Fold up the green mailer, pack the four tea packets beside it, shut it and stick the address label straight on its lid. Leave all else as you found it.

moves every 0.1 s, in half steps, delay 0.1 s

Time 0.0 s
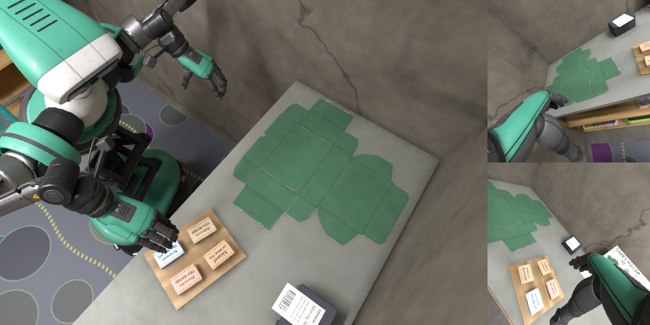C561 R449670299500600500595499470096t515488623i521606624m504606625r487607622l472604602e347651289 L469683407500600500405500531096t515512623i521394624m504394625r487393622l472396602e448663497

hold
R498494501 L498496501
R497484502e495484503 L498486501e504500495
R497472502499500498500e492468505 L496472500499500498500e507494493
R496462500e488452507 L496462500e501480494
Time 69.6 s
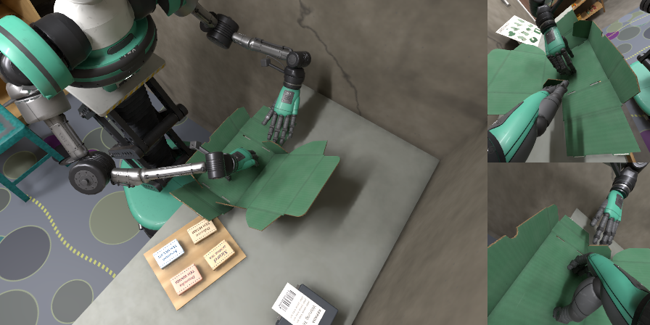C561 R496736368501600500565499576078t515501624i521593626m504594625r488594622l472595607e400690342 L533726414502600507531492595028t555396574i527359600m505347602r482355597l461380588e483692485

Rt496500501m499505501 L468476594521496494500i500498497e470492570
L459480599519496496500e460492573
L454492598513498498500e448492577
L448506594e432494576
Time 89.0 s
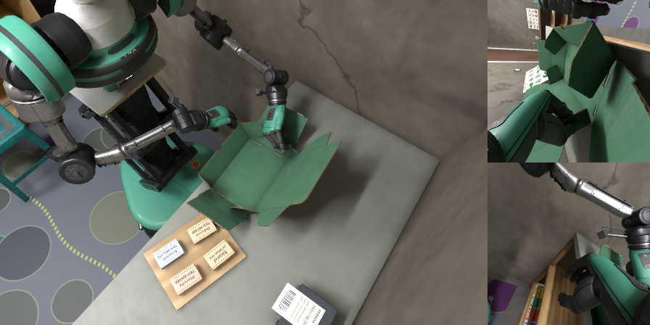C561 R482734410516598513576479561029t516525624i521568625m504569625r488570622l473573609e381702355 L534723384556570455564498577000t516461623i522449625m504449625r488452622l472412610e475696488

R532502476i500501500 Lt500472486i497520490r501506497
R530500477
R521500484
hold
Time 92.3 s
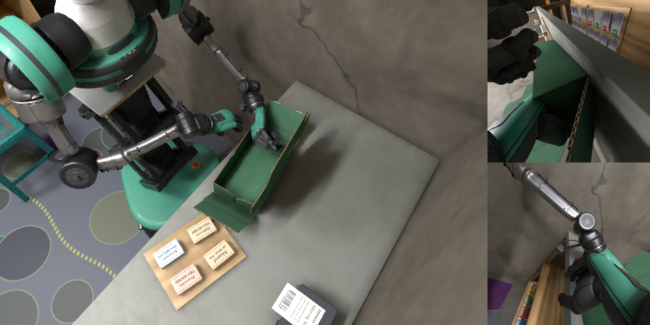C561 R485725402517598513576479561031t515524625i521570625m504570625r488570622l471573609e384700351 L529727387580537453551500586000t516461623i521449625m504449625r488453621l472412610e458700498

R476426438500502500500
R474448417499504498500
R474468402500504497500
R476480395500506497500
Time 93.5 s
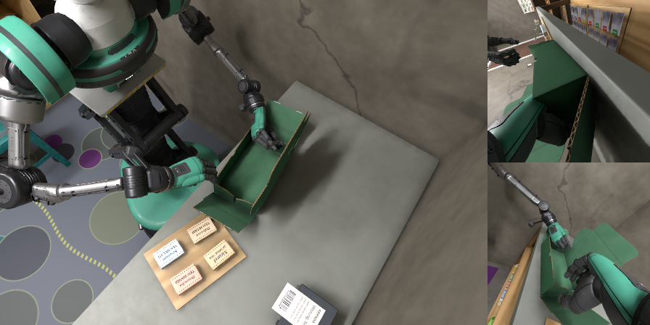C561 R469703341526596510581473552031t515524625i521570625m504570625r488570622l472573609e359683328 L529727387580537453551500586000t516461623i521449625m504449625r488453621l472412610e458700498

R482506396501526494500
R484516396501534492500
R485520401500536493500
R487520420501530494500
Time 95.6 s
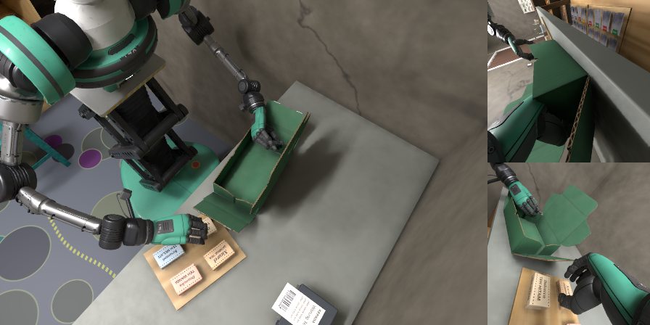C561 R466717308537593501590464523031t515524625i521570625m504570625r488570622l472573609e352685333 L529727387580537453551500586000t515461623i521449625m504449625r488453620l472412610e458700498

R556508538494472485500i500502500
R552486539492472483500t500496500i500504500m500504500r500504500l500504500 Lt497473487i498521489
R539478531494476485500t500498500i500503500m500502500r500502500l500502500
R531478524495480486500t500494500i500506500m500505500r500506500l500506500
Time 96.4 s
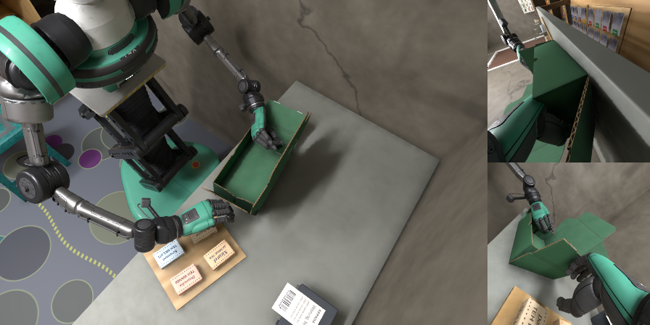C561 R483718320554584509569450553046t515516625i521577625m504577625r488578622l472580609e368692336 L529727387580537453551500586000t515461623i521449625m504449625r487453620l472412610e458700499

R529494518498480484500t500499500i500501500m500502500r500502500l500501500
R532496523500480483500t500494500i500507500m500508500r500507500l500507500
R533500527500480483500t500498500i500502500m500504500r500501500l500501500
R534506535498484481500t500493500i500507500m500510500r500507500l501503500
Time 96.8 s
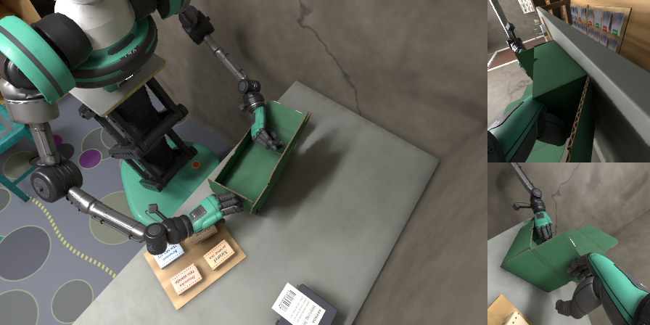C561 R490716324562577516554444563056t515512625i521582626m504582625r488583622l472585609e377693338 L529727387580537453551500586000t515461623i521449625m504449625r487453620l472412610e458700499

R535514543498492481500t500498500i500504500m500502500r500502500l500501500
R534522545496496485500t500496500i500507500m500502500r500504500l500502500
R530526543494498489500t500501500i501504500m500497500r500498500l500499500
R523524533492502493500t500503500i501501500m500499500l500499500
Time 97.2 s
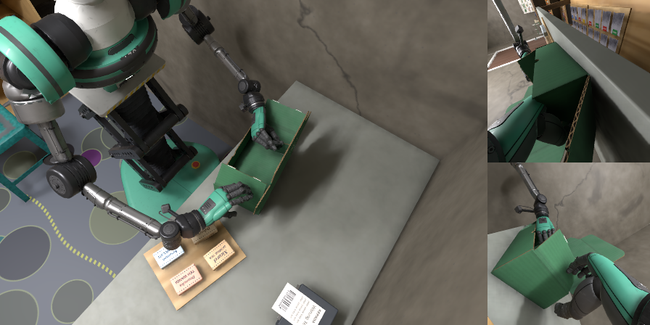C561 R497718332570568520541439568064t515507625i520583626m504588625r488588622l473589609e384696342 L529727387580537453551500586000t515461623i521449625m504449625r487453620l472412610e458699499

R515522524490504497500t501510500i501492500m500498500r500495500l500496500
R511516514490504500500t501521498i501486499m500496500
R508514511488502501500t501523496i500484498m500494499r500494500l500495500
R507516510485504504500t501523495i500483498m500491499r500493500l500494500
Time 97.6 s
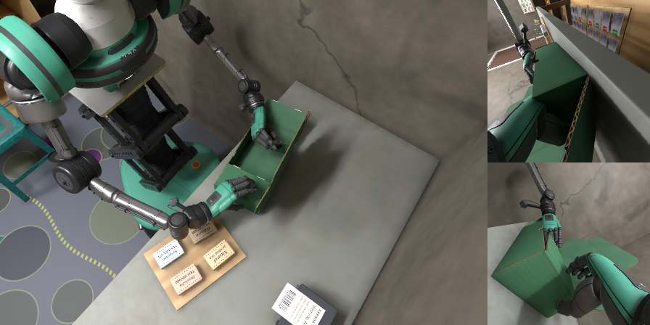C561 R501722337573567515539441571053t516516625i521581625m504586625r488584622l473585610e385698346 L529727387580537453551500586000t515461623i521449625m504449625r487453620l472412610e458700499

R506518508482504506500t501511498i500489499m500495500
R504522509476504508500t503508499i500489499m500495500r500492500l500493500
R504526509470504507500t504500500i500494499m500499500
R503530508467504510500t505498501i500496500
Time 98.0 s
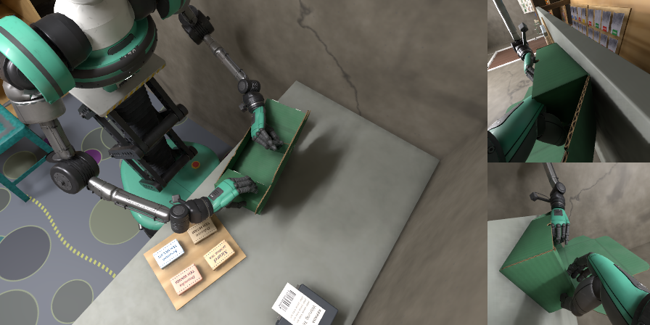C561 R502724338571570503543453577036t512526623i520574625m504578625r488576622l473578610e383698346 L529727387580537453551500586000t515461623i521449625m504449625r488453620l472412610e458699499

R502530506468502511500t506499501m500501500e490492483
R500522503470502510500t504506500i501496500m500497500r500496500l499496500
R497516500473502511500t502509499i501494500 Lt497474488i498522488m501509495
R498512497477502510500t501510498i500493499m500496500l500496500
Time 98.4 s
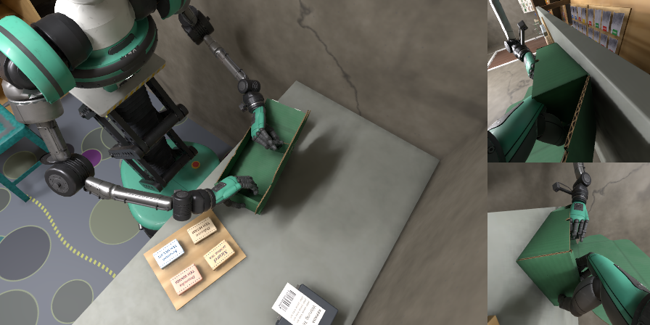C561 R502729339567573485547474585037t516523624i520572625m504578625r488572622l473574610e381697343 L529727387580537453551500586000t515461623i521449625m504449625r488453620l472412610e457700499

R498512497482502509500t501510498i500493499m500496500r500497500l500497500
R499510498484500509500t502510498i500492499m500496500r500497500l500497500
R498510497486500508500t503510498i500492499m500496500r500497500l500497500
R498510497490500507500t503511498i500493499m500496500r500497500l500497500
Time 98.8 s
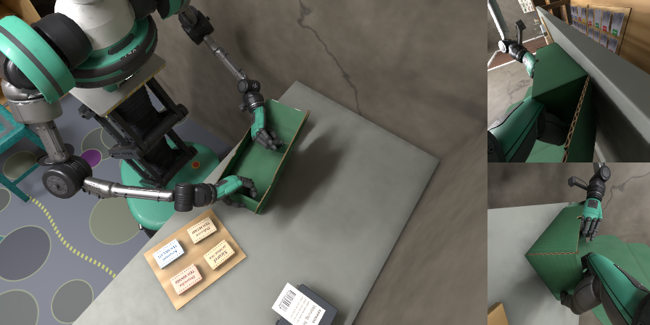C561 R501730338562574474548490587025t514530623i520566625m504572625r488567622l472570610e381695341 L529727387580537453551500586000t515461623i521449625m504449625r488453620l472412610e457700499

R498510497494500505500t503512497i500493498m500496499r500497500l500497500
R498510497495500504500t503512496i500493498m500496499r500497500l500496500
R496510495496500505500t503513496i500492498m500496499r500497500
R496512495496500505500
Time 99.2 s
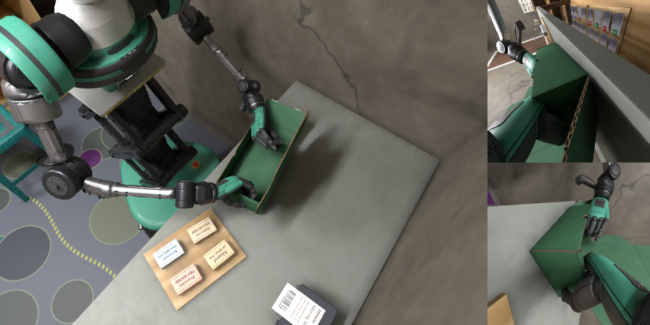C561 R501731337560574469548497587014t514535622i520561624m504567624r488564622l472566610e381695340 L529727387580537453551500586000t515461623i521449625m504449625r488453620l472412610e457700499

R498512497t504512497i500493499m500497500r500498500l500498500
Rt504512496i500493498m500497500r500498500l500498500
R499508498500500503500t505513496i500491498m500496500r500497500l500497500
R499510498t505515495i500489497
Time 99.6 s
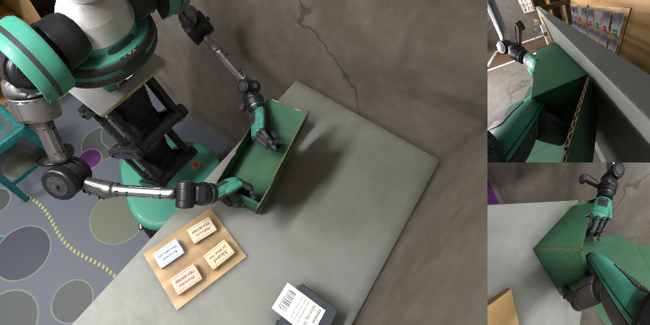C561 R500732336559574468548499587007t514539621i520558624m504564624r488561622l473563610e381695340 L529727387580537453551500586000t515461623i521449625m504449625r488453620l472412610e457700499

Rt505516494i500488496m500497499r500496499l500498500
Rt505518493i500486495m500496499r500496498l500497500
R499510498t505519492r500495498
Rt506520492i499485495 Lr501502499
R499510498501502502500t506522490i498484494m500497499r500497499l500497499
R498510497504502499500t506524490m500496499r501496499
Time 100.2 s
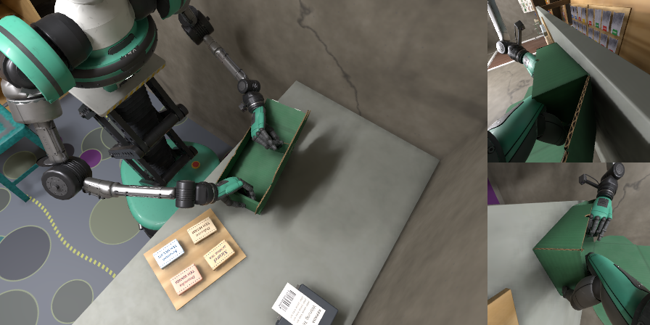C561 R501732336559574468548499588005t515539622i521557625m504559623r487559622l472559610e381694340 L529727387580537453551500586000t515461623i521449625m504449625r488453621l472412610e457700499

R496508495515500494500t506525489i499483494
R498504494526500488500t507526488i500482493m501495499
R497502492532502483500t508527487m501495498r500495498l501496499
R498500491534502482500t508528486r500494497
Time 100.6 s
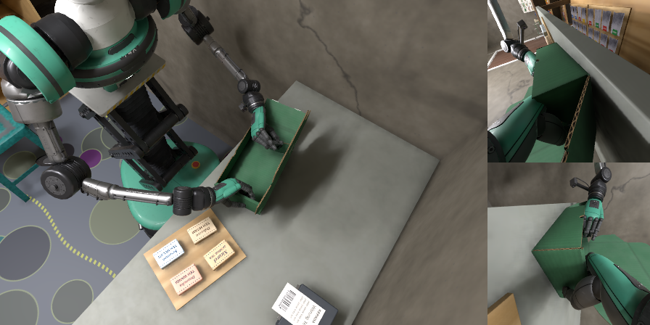C561 R500732336564574478547485587004t514538622i520556625m504559624r488560623l472562610e380695341 L529727387580537453551500586000t515461623i521449625m504449625r488453621l472412610e457700499

R498498491534502482500
R498496491531502481500
R500494490522504486500t510528486i500486493
hold
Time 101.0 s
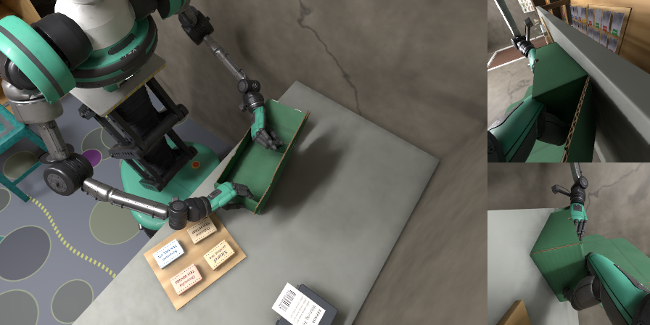C561 R500732336571570493544463582004t512537622i520554625m505559624r487563623l474569611e379697344 L529727387580537453551500586000t515461623i521449625m504449625r488452621l472412610e457700498

Rt511529486i500487494l498487497
hold
hold
R502498496500504497500t512529487i498488495l496488498
R503504498490504503500
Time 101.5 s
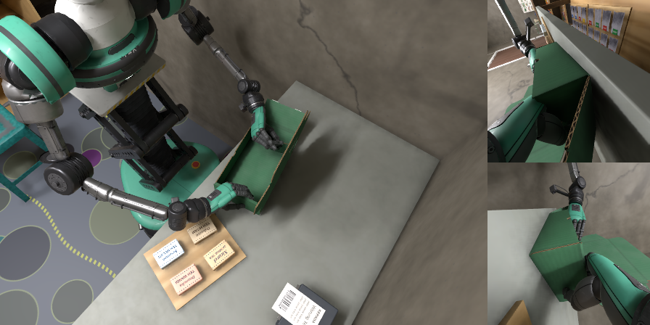C561 R500732336571570493544463582004t513537622i522554624m505559624r487563623l474569610e379698345 L529726387580537453551500586000t515461623i521449625m504449625r488452621l472412610e457700498

R504510502482504506500
R502514506476504508500t512528487l497489498
R503522508474504509500i500486494l498490498
R502528509474504509500t512528487m500495497
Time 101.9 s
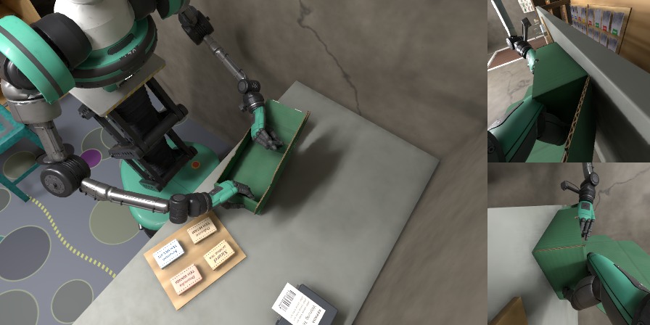C561 R500732336568571481547479586004t513538622i520555625m505559624r487561622l471565610e378696342 L529727387580537453551500586000t515461623i521449625m504449625r488452621l472412610e458700498

R502532509475502504500t506529486i500483492m500495498r501495498l502494499
R499536508477502500500
R499538508479502496500
R498540507479500496500
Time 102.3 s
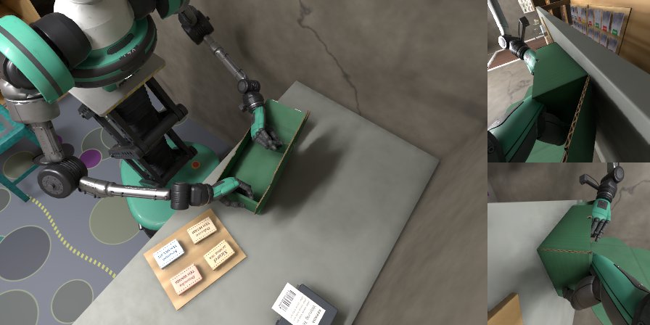C561 R500732336566567466549496587004t513538622i524555625m505557623r488558621l472559609e377696342 L529727387580537453551500586000t515461623i521449625m504449625r488453621l472412610e458700498

R498540507482498496500 Lt497475488i498523488
hold
R498540504493498498500
hold
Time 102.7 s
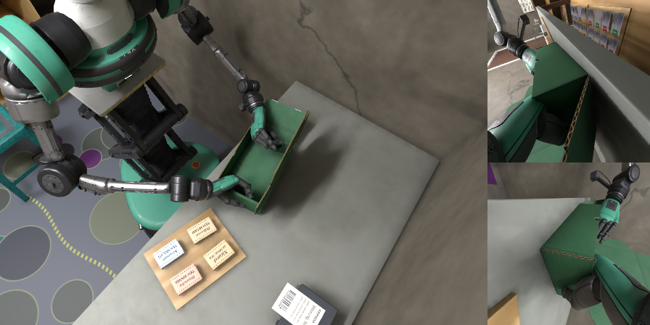C561 R500732337567562459550504587004t514537623i525554625m505556623r488556620l473557609e376697343 L529727387580537453550500586000t515461623i521449625m504449625r488452621l472412610e457700498

hold
R502518499502498503500t504528487i495485494m500498499l500499500
R498528501505498506500t503519493i495489496m500499500
R500530503506498505500t501506498i498496499r500499500l500501500
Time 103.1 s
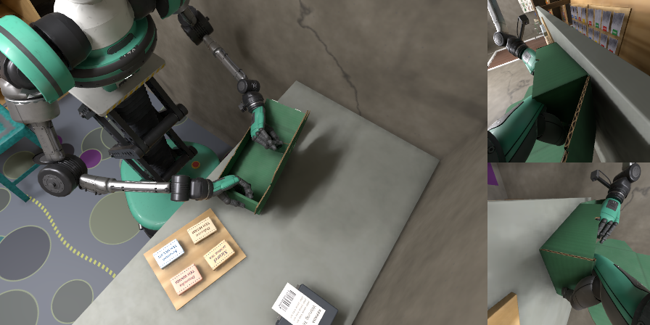C561 R500732337565564459550504587004t514537623i525555625m505556623r488556620l473557609e377697343 L529727387580537453550500586000t515461623i520449625m504449625r488452621l472412610e457700498

R500524503508498507500t501499500i501500500m500501500r500501500l500501500
R500518500508498511500t503499500i502501500r500502500l500502500
R502512499508498511500t503502500i501501500m500501500r500501500l500501500
R502506496508498507500t502502499i501501499m500501500r500501500l500501500
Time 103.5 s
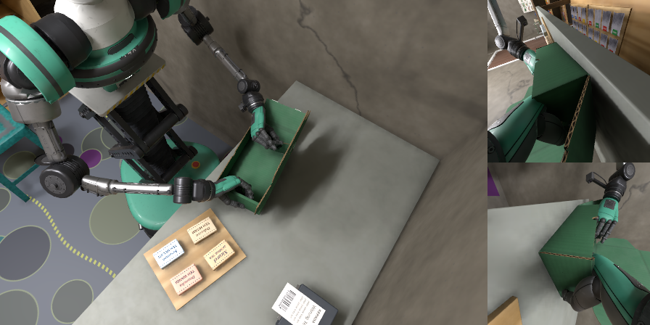C561 R500734337561570464549502587008t512533623i524555625m505557623r488557620l473557609e379696342 L529727387580537453550500586000t515461623i520449625m504449625r488452621l472412610e457700498

R502502496506500505500t502499499i502503499m500504500r500504500l500504500
Ri502504499m500503500
Rr500503500
Ri501501500m500499500
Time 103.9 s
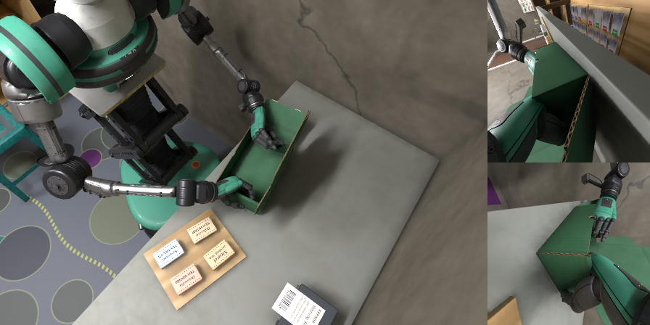C561 R500734337558575467549501587013t514532623i526559625m504560623r488560620l473561609e381695341 L529727387580537453550500586000t515461623i520449625m504449625r488452621l472412610e457700499

Rt501500501i497502500m500501502r500500501l499498500
Rt501501502i494502501m500499502r500498501l499496500
Rm500504502
Rt500503501i497501501r500496501l500496500
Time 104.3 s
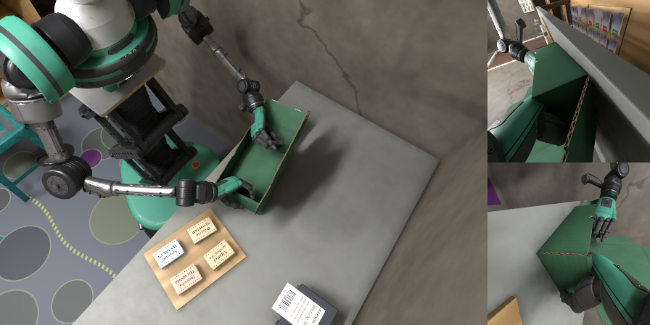C561 R500734337558575467549500587016t515531624i524563625m504561625r488561621l472560609e380695341 L529727387580537453551500586000t515461623i520449625m504449625r488452621l472412610e457700499

Rt500505500r500496500l500495500
Rt500506500r500501500
Rt501513496i499492498m500496499r500497499l501503500
Rt503526489i499485495m500492497r500496498
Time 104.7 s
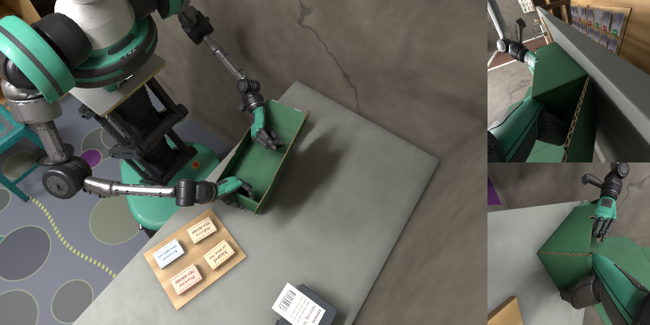C561 R500734337558575467549501587016t515533625i521564626m504564626r488559622l472556609e380695341 L529727387580537453551500586000t515461623i520449625m504449625r488452621l472412610e457700499

R502502499502500499500t504535482i499480492m500489496r500495498
R501502502503498498500i500486494r500495498l500499500
R502500503508498494500t504533483i499487495m500494498l500499500
R501498502519498488500
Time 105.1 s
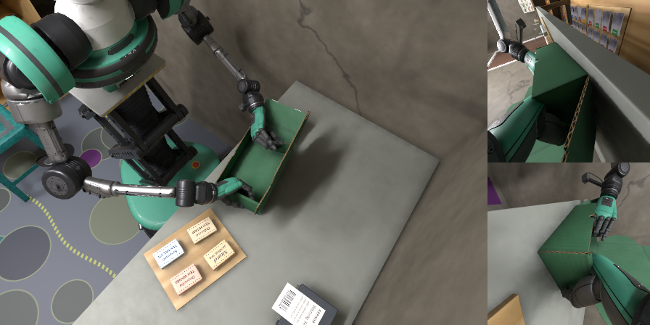C561 R500734337557575467550501587004t515538624i521556624m504557623r487558621l473559609e380695341 L529727387580537453551500586000t515461623i520449625m504449625r488452621l472412610e457700499

R500496500528498484500i499488495l500498500
R500494497533496480500r501495498
R500494497535496476500i500490496l500496499
R500492497533498475500i500492497m500496498
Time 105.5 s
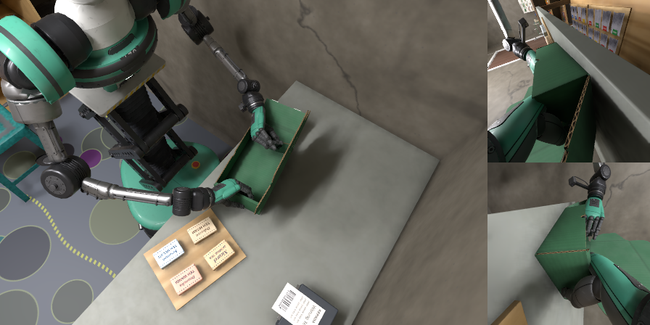C561 R500734337563575479549483585005t514536624i520554623m504557624r487559622l473561610e379696342 L529726387580537453551500586000t515461623i520449625m504449625r488452621l472412610e457700499

R501492494529498475500t506536482i500495498l499493498
R501492492521498482500i500497499m500498499l498492498
R502494493t507538482i500498499l497491498 Li498523487
Rt508538482l496490498
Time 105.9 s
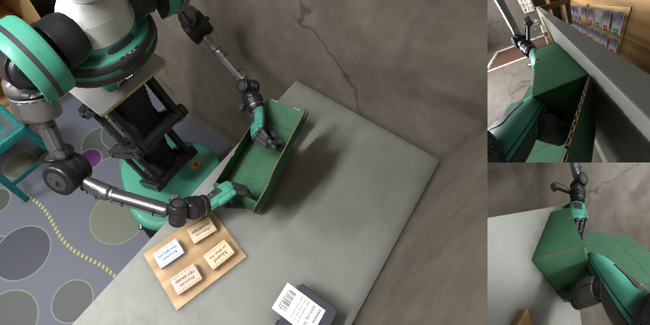C561 R499733337570571491547464580006t513533625i521552623m504556624r488561622l475567610e378698345 L529726387581536453551500586000t514461623i520449625m504449625r488452621l472412610e457700499

Rm500497498l496489498
Rt509538482
Rl496489498
Rl495489498
Ri500498499
R503494498504500489500
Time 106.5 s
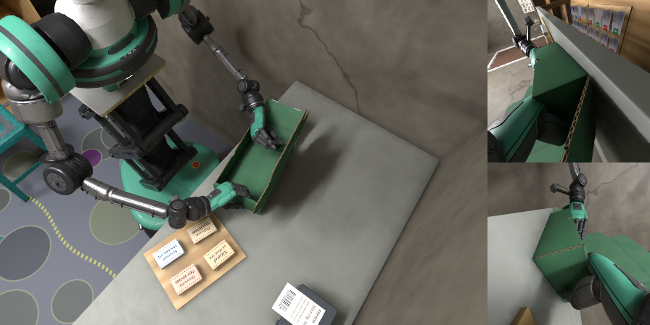C561 R499733337570571492547464581006t513533625i521552623m504557624r488561622l474567610e379698345 L529726387581536453551500586000t514461623i521449625m504450625r488452621l472412610e457700499

R506500501494500495500t510538481l495489498
R505506504483500500500l494489498
R506512508477500503500m500496498r500492496
R505518514472502503500r500491496l495490498
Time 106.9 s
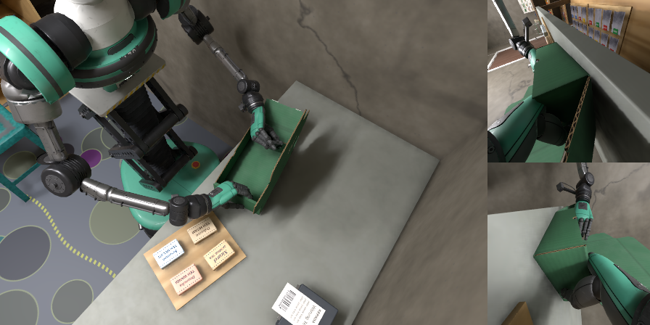C561 R499733337567573486547473584006t515536624i521554624m504558624r488561622l473565610e379697343 L529726387580536453551500586000t515461623i521449625m504450625r488452621l472412610e457700499

R505524516468504501500t508535482i499495498m501494497
R502528516469502499500r501494497l496495499
R502532516472502493500t504535483i499488495r501496499l501497499
R499536516473500488500i499488494m500495498
